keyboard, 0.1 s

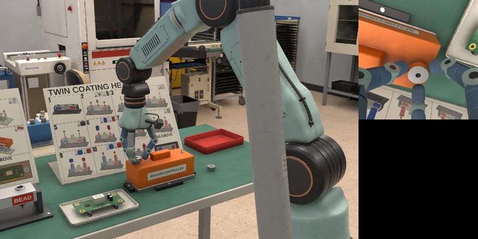R -123 438 1086, 0 100 0, -94 0 -34, 31, tips 0 -23 146, 21 11 147, -20 12 146. Base. Camera 1394, 0 29 96, 100 0 0

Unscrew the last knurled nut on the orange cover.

> e13 x1
